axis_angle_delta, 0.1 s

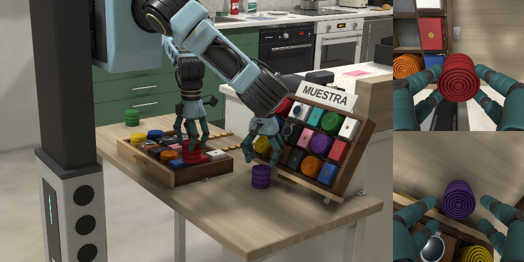R 423 -171 87, 0 0 -100, -50 87 0, 55, tips 19 -36 131, 19 35 131, -19 35 131, -19 -35 131. L 248 -57 136, 0 -1 -100, 0 -100 1, 37, tips 19 27 130, 19 -27 130, -19 -26 131, -19 27 130. Base. Camera -555 -1282 662, 53 79 -32, 83 -55 1

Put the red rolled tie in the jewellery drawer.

right position: 0.0 0.0 0.0; gripper: 5.6; thumb: 0.0 0.0 0.0; index: 0.0 0.1 0.0; middle: 0.0 0.0 0.0; ring: 0.0 0.0 0.0
left position: 2.8 7.4 0.2; rotation: 0.94 0.34 -0.03 0.7; gripper: 2.2; thumb: -0.1 -1.7 -0.5; index: 0.0 2.8 -1.1; middle: 0.0 2.7 -1.0; ring: 0.0 -2.7 -1.0
base: 0.0 0.0 0.0
